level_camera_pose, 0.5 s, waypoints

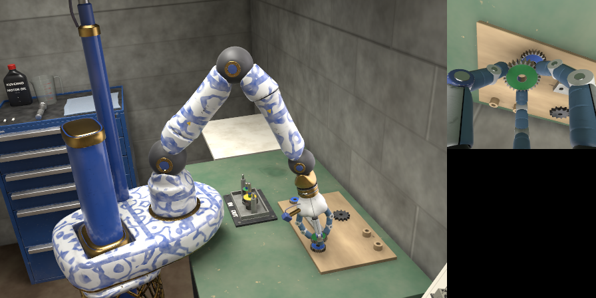R 229 818 1104, 20 98 -3, 3 3 100, 40, tips 0 -28 146, 25 14 146, -23 14 146. Base. Camera 891, -3 42 91, 100 7 0
R557704526520598497503503600040t500500500i500500500m500500500 B500500500

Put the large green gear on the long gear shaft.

R530688564520598505509493599025t500515494i480489491m520488490
